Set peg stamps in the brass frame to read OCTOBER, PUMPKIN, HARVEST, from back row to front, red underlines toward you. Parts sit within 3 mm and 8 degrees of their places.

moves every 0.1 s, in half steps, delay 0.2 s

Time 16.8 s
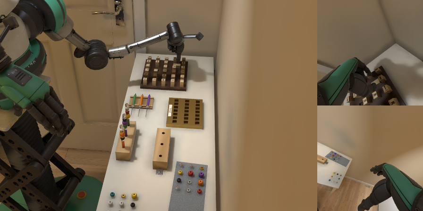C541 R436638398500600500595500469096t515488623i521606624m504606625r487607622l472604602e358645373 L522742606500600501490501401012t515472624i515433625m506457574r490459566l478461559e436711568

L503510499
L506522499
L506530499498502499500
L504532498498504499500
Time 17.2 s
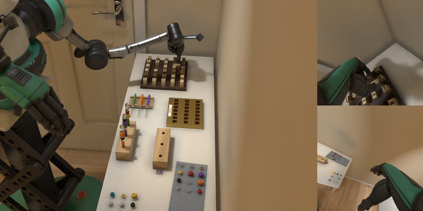C541 R436638398500600500595500469096t515488623i521606624m504606625r487607622l472604602e358645373 L522744605500600501489501401012t515472624i515433625m506457574r490459566l478461559e436711567

L501530498
L500526500
L500514500
hold
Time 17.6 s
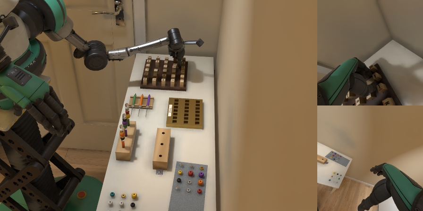C541 R436638398500600500595500469096t515488623i521606624m504606625r487607622l472604602e358645373 L523750605500600500488500401012t515472624i515433625m506457574r490459566l478461559e435712567

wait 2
Lt500498500i500502500
Lt500496500i500504500
hold
Lt500496500i501504500
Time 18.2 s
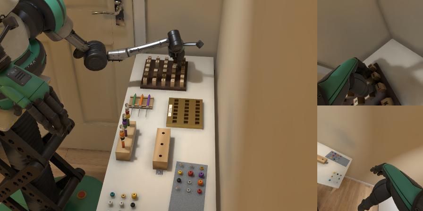C541 R436638398500600500595500469096t515488623i521606624m504606625r487607622l472604602e358645373 L523750605500600500488500401011t515471624i515434625m506457574r490459566l478461559e435712567

Lt500497500i501504500
Lt500497500i501504500
Lt500501500i500501500
Lt500496498i500505498m500500499
